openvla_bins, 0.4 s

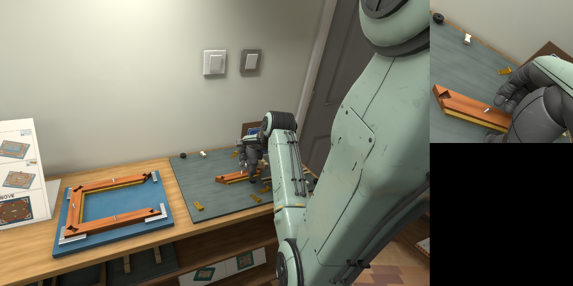R 118 85 838, -5 85 52, -15 -52 84, 46, tips 20 24 148, 30 89 150, 8 88 150, -14 48 80. Base. Camera 588, 5 -85 -52

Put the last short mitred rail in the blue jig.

131 129 130 132 91 105 101 128 128 128 128 128 128 128 128 128 128 128 128 128 128 128
